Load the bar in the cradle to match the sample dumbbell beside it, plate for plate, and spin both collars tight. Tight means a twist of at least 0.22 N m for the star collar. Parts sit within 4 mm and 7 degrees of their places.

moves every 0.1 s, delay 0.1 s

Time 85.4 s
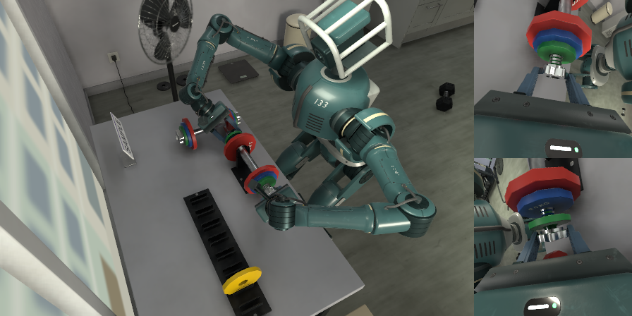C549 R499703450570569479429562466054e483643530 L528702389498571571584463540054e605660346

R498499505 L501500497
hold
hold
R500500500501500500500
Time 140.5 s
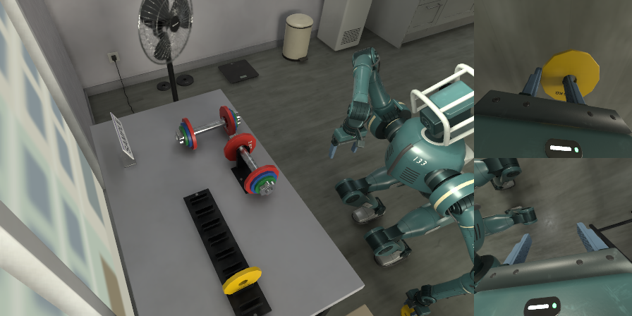C549 R605730454500600500405500468090e628671526 L718918367500600500519500402043e736790361

B490498538
B491498531
B493499524
B495500517
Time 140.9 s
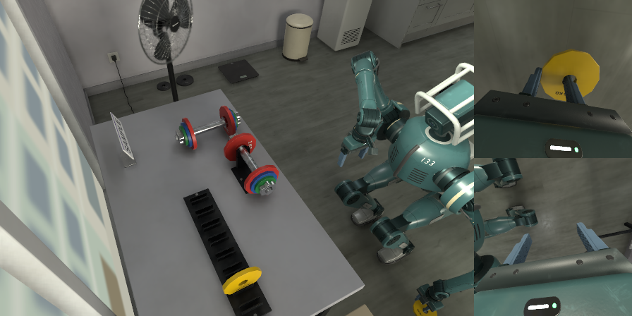C549 R611730445500600500409500458090e625671520 L733918372500600500530500405043e751790369

B498500510
hold
hold
hold
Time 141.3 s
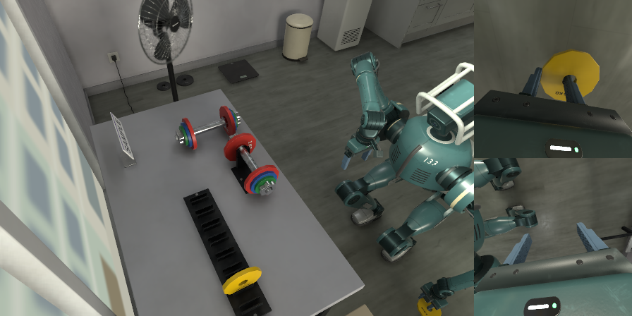C549 R613730443500600500411500455090e624671518 L737918374500600500533500406043e756790371

hold
L500497500
R500498500 L500496500
R500495500e500495500 L500493500e501493499
R500490500e500489500 L500488499e500488499
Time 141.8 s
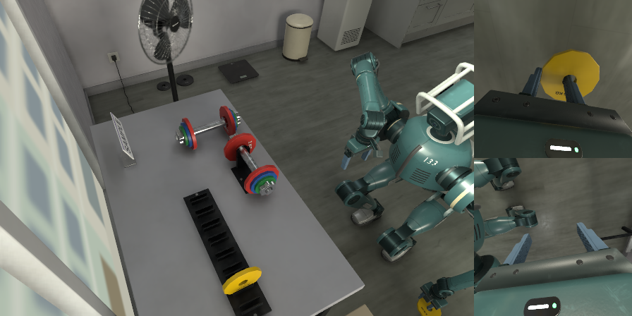C549 R613730443500600500411500455090e624671518 L737917374500600500533500406043e756790371

R500485501e500484500 L500483499e500484500
R500482501e500481500 L500480500e502480501
R500477500e500479500 L500476500e503477500
R500474500e501478500 L500472500e505473499
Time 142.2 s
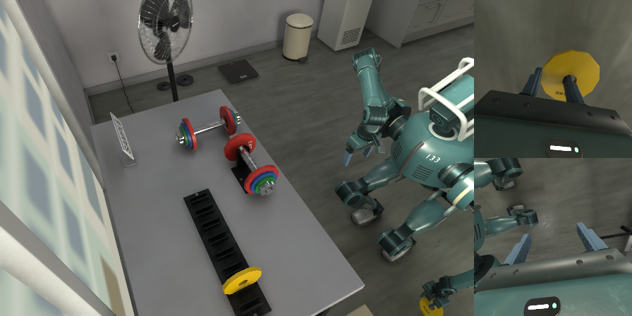C549 R613724443500600500411500455090e624665518 L737912374500600500533500406043e756784370

R500475500e501478500 L501472499e505474499
R500478501e500478500 L500475499e503476500
R500478500e500478500 L500476499e502477500
R500477500e500478500 L500476499e502477500
